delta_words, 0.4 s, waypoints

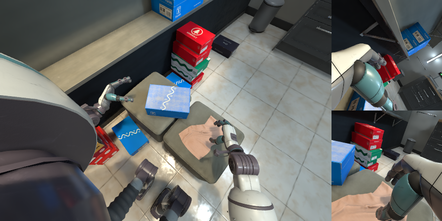R 288 703 188, -20 93 32, 41 -21 89, 76, tips 22 10 153, 30 106 155, 6 106 155. L -203 559 389, 97 3 24, 24 -4 -97, 119, tips 21 13 152, 30 -130 154, 6 -130 154. Base. Head 37 65. Camera 1208, 0 91 42, 100 0 0

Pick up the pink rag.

R left 35 down 39 away 3 tipnear 18 ccw 6 tipright 12t500499500m500500500 L right 0
